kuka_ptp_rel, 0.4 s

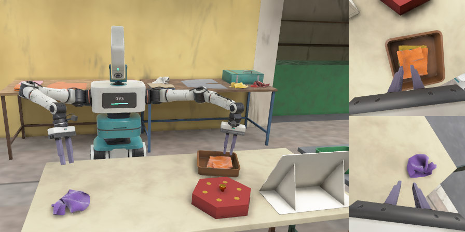R joints 122 55 -122 101 -84 58 -7, 564 -278 930, 40 14 -91, 71 -67 22, 39. L joints 108 54 -122 40 114 -91 -37, 511 567 898, -3 -9 -100, -33 -94 10, 24. Torso joints 286. Base. Camera 2008 -117 1606, -93 23 -30, 23 97 4

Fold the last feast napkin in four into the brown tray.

L: PTP_REL {A1 8.19, A2 4.98, A3 -0.57, A4 16.09, A5 -5.86, A6 -0.12, A7 10.56}
